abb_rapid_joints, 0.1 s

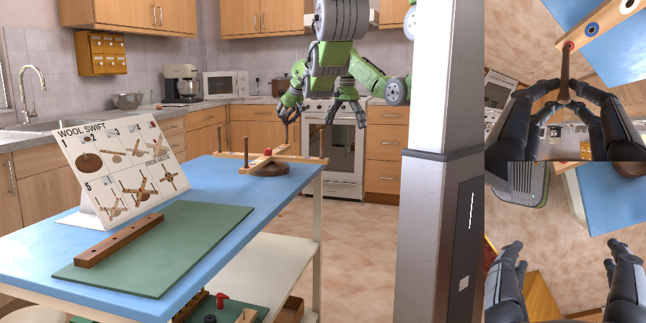R joints 11 -26 85 59 109 163 83, 454 -265 978, 1 3 -100, 97 23 2, 126, tips 18 -74 147, 18 74 147, -18 74 147, -18 -74 147. L joints -35 55 -2 50 141 84 92, 716 -177 984, 57 -11 -81, 18 98 -1, 8, tips 18 11 145, 18 -14 145, -18 -5 145, -18 5 145. Torso joints 738. Base. Camera -626 1009 1209, 80 -56 -22, -58 -81 -3
T_ROB_R: MoveAbsJ [11.3,-25.9,85.2,59.1,108.8,162.9,82.8], vmax, fine, tool0;
T_ROB_R: g_MoveTo 126.1;
T_ROB_R: Set_thumb [18.4,-73.8,146.7];
T_ROB_R: Set_index [18.4,73.6,146.7];
T_ROB_R: Set_middle [-18.4,73.6,146.7];
T_ROB_R: Set_ring [-18.4,-73.6,146.7];
T_ROB_L: MoveAbsJ [-35.2,55.1,-2.2,50.5,141.2,83.7,91.6], vmax, fine, tool0;
T_ROB_L: g_MoveTo 8.4;
T_ROB_L: Set_thumb [18.3,10.7,145.5];
T_ROB_L: Set_index [18.4,-13.7,145.5];
T_ROB_L: Set_middle [-18.4,-5.3,144.9];
T_ROB_L: Set_ring [-18.4,5.4,145.1];
Set_torso [737.6];
Set_base [0.0,0.0,0.0];

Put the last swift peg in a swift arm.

T_ROB_R: MoveAbsJ [11.2,-25.9,85.2,59.1,108.7,162.9,82.9], vmax, fine, tool0;
T_ROB_L: MoveAbsJ [-34.9,54.5,-1.9,51.1,141.2,84.1,91.1], vmax, fine, tool0;
T_ROB_L: g_MoveTo 0.0;
T_ROB_L: Set_thumb [18.3,-0.4,140.6];
T_ROB_L: Set_index [18.4,3.9,137.9];
T_ROB_L: Set_middle [-18.4,11.5,136.0];
T_ROB_L: Set_ring [-18.4,-11.5,136.0];
Set_base [0.1,-0.1,0.0];
